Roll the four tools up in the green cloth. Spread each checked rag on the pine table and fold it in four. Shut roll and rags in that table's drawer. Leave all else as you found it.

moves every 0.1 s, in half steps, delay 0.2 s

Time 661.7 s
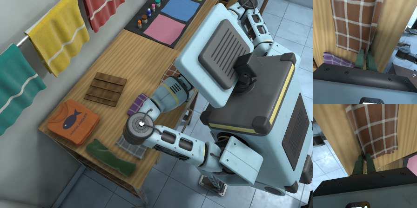C562 R544752437475596514417471549015e605701489 L516753387476596514582528451015e480688321

R516504491497500495503 L514502492497500495503e503492501
R517496490493500488500 L517496490493500488500e498502497
R517488490490500483500 L517488490490500483500
R512476493489500481500 L511476491489500481500
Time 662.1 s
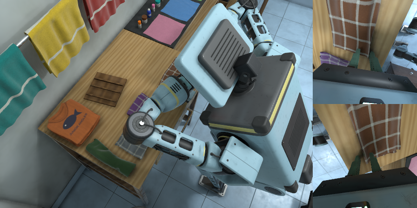C562 R547751435482598511416479550029e605700489 L519752386482598511584521450028e480688321

R510468494489502481507 L508466493489500481504
R501460495491510484500 L502456492491500484500
R491456496493518488505 L495448491493500488500
R483460494494522490500 L488450488494500490500
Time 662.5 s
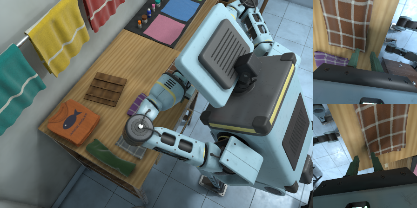C562 R548744434494600504417493555041e603697488 L520744384495600504586506449032e480687319

R480470493493524492504 L484456484495500491500
R479484492497528495500e478482490 L480470482497500495500
R478496490499534498504e478486490 L481482479497500499504
R475502489500536500500e478488490 L479488475
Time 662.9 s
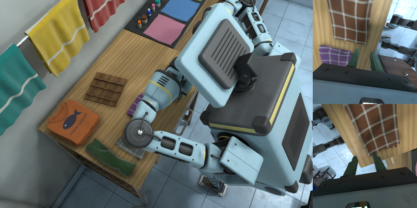C562 R544738432500600500430500571049e598693486 L517736380500600500586500449034e479685314

R472502488500536500505 L476488475500500500500
R472504484500536500500 L474488471e497496460
R471504482500536500504 L474490467
R471504482500536500500 L473490465
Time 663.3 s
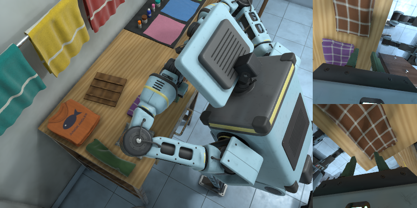C562 R538739430500600500449500586053e592691484 L512733375500600500586500449036e479685306

R471506482500536500505 L471492463500500500503
R470506481500536500500 L471492463
R470504481501536502504 L471492463
R470504481501536502500 L473494465
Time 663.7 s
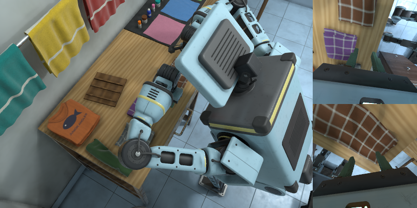C562 R532740426500600500475500597062e585690480 L506731367500600500586500449039e478687296

R473504481500536500504 L473496465e504502456
R474506483500536500500 L474496467
R476504484500536500505e481486483 L477494469498500501503
R479504484498536501500 L478494471
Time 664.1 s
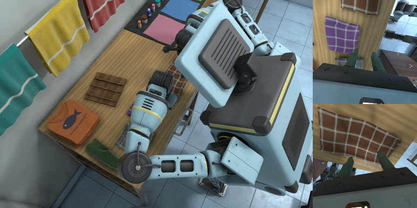C562 R526741422500600501502499600070e579688476 L500730360500600500586500449039e479688286

R480504486500536500504 L480496474
R484504489500536500500 L485498479
R485502490501536502505 L487498482
R490502494501536502500 L490498487
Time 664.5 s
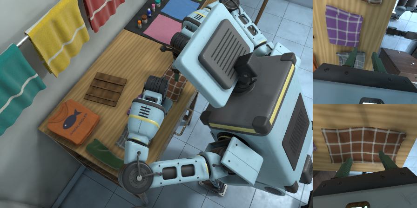C562 R521742418500600500533500594085e575686473 L495729353500600500586500449042e479689280

R495502496500534500500 L493500492
R499500498500520500500
L500500500
hold
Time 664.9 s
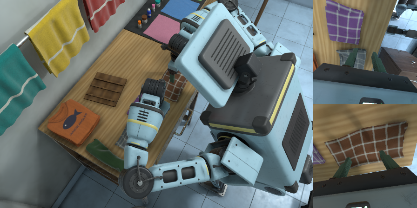C562 R520742417500600500551500586085e574686472 L494729352500600500586500448042e480690278

hold
R498512501
R498526504500498500500
R499540505500496500500e499516505
R497546506e500518507
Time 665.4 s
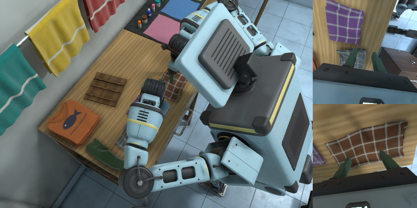C562 R520745418500600501550500586085e574687472 L494729352500600500586500449042e480690278

R497542506500498500500e495520503
R498532504500496500500e498516504
R499516503
R501508502
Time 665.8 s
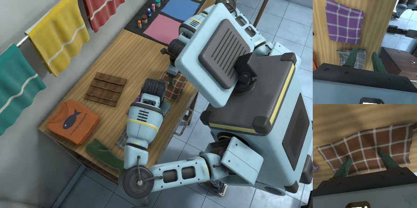C562 R519753419500600500548500588084e573691473 L494729352500600500586500449042e480690278

hold
hold
R500508500499500498495
hold
R501508502500500500497
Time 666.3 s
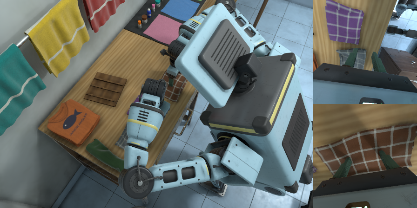C562 R519753419499600500548500588084e573691473 L494729352500600500586500449042e480690278

hold
hold
R500508500
R500508500500500500495
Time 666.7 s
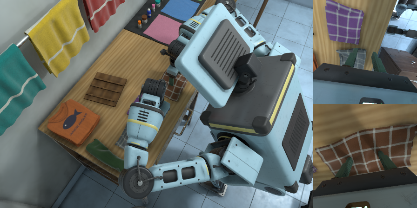C562 R519753419499600500548500588077e573691473 L494729352500600500586500449042e480690278

hold
R500508500499500498497
hold
R502508499500500500495
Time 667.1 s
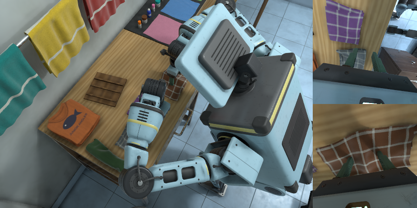C562 R519753419500600500548500588069e573691473 L494729352500600500586500449042e480690278

hold
hold
hold
R500508500499500498495
hold
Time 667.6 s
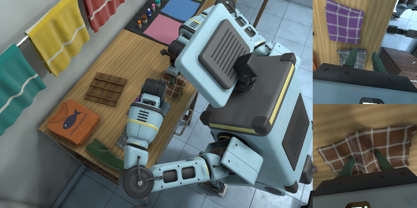C562 R519753419499600500548500588065e573691473 L494729352500600500586500449042e480690278

R500508500500500500497
hold
hold
hold
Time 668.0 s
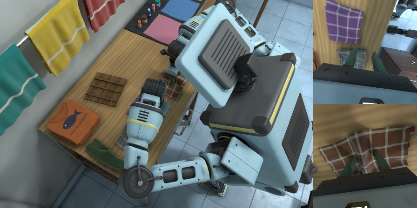C562 R519753419499600500548500588057e573691473 L494729352500600500586500449042e480690278

R500508500499500498495
hold
R502508499500500500497
hold
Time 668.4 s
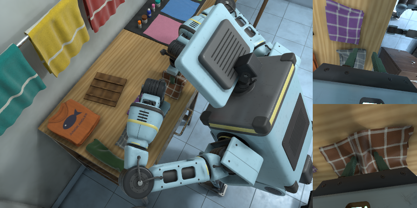C562 R519753419500600500548500588050e573691473 L494729352500600500586500449042e480690278

R500508500500500500495
hold
hold
hold
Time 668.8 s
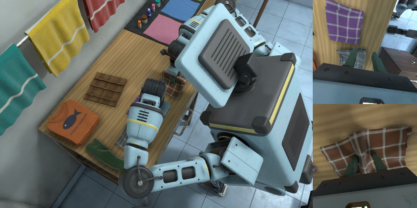C562 R519753419499600500548500588045e573691473 L494729352500600500586500449042e480690278

R500508500499500498495
hold
R502508499500500500497
hold
hold
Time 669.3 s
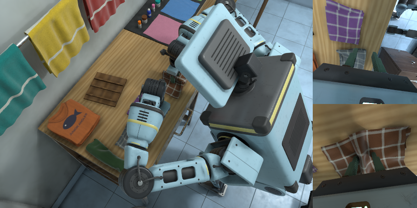C562 R519753419499600500548500588038e573691473 L494729352500600500586500449042e480690278

hold
R500508500499500498495
hold
R500508500500498500497
hold
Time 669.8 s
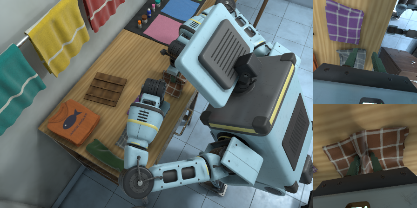C562 R519753419499600500548500588033e573691473 L494729352500600500586500449042e480690278

R503508501499500498496
hold
R500508500502500499497
hold
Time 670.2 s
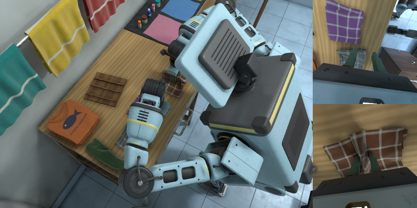C562 R519753419500600500548501588027e573691473 L494729352500600500586500449042e480690278

R500508500500500500495
hold
hold
hold
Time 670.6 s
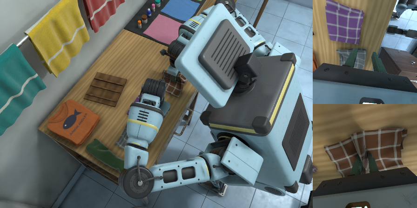C562 R519753419499600500548500588020e573691473 L494729352500600500586500449042e480690278

R503508501499500498495
hold
R500508500500500500497
hold
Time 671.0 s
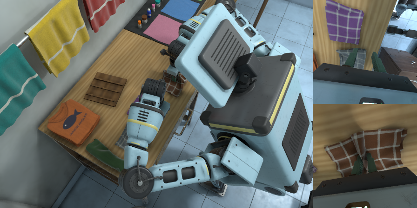C562 R519753419499600500548501588015e573691473 L494729352500600500586500449042e480690278

R501508502501500497496
hold
R501508502500500500497
hold
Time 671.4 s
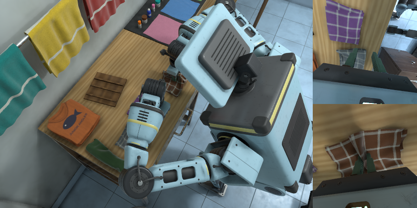C562 R519753419500600500548500588012e573691473 L494729352500600500586500449042e480690278

R501508502500500500497
R501508502501500497497
R501506502501500497497
R501506502500500500497
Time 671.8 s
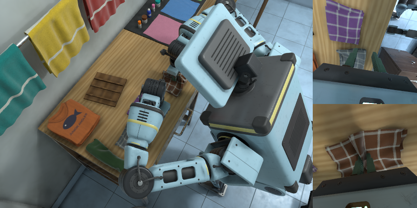C562 R519753419500600500548500588011e573691473 L494729352500600500586500449042e480690278

R501506502500500500497
R500506500502500499497
R500506500502500499497
hold
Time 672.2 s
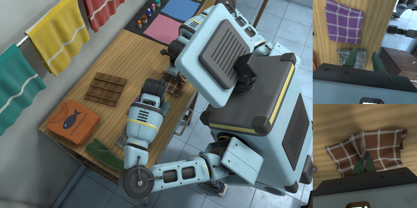C562 R519753419500600500548500588011e573691473 L494729352500600500586500449042e480690278

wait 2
R501504502499500498497
R501504502499500498497
R500502500500502500497
R502502499500502500504
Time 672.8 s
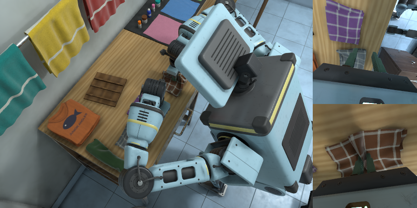C562 R519753419500600500548500588011e573691473 L494729352500600500586500449042e480690278

R500502500500500500500
R500504500500500500504
R500504500
R501502502502500499504
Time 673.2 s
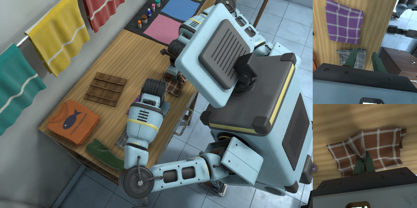C562 R519753419500600500548500588005e573691473 L494729352500600500586500449042e480690278

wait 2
R500502500
hold
R500496500
R500488500
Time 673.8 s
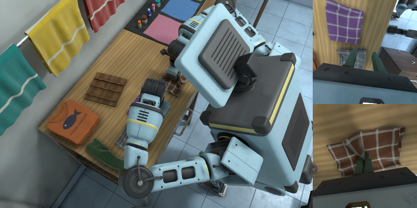C562 R519752419500600500548500588004e573691473 L494729352500600500586500449042e480690278

R500478500
R500468500
R500458500e508476498
R500452500e509470495
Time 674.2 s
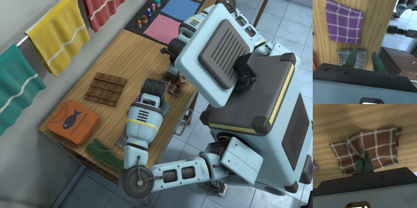C562 R519748419500600500548500588004e574689473 L494729352500600500586500449042e480690278

R500450500
R500450500
R500450500
R500452500
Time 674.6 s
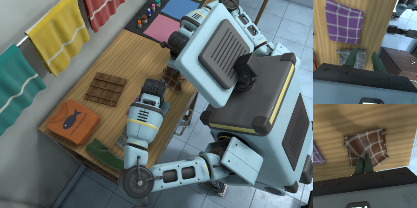C562 R519736419500600500548500588004e575683472 L494729352500600500586500449042e480690278

R500456500
R498464501
R500474500
R500484500
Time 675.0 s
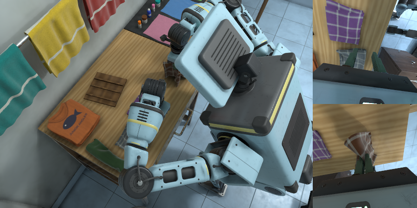C562 R519727419500600500548500588004e576680470 L494729352500600500586500449042e480690278

hold
R500498500
R500500500
hold
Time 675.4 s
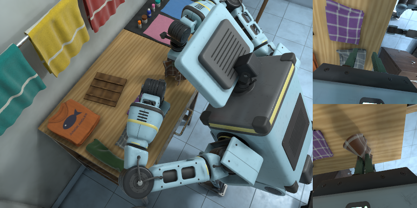C562 R519725419500600500548500588004e576679470 L494729352500600500586500449042e480690278

hold
hold
hold
hold
